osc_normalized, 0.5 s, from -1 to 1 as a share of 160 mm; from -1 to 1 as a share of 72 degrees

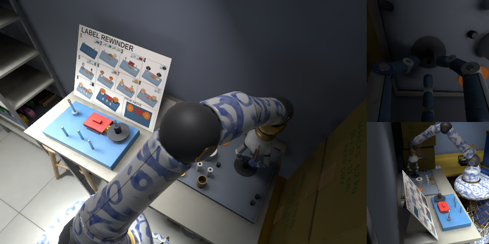R 397 -401 70, 0 0 -100, 77 64 0, 34, tips 0 -25 147, 22 12 146, -21 13 147. Camera -12 -192 756, 61 5 -79, 12 -99 4

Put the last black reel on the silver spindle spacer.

[0.001, 0.004, -0.015, -0.003, 0.004, 0.001, 0.52, 0.000, 0.000, 0.000, 0.000, 0.000, 0.000, 0.000, 0.000, 0.000]
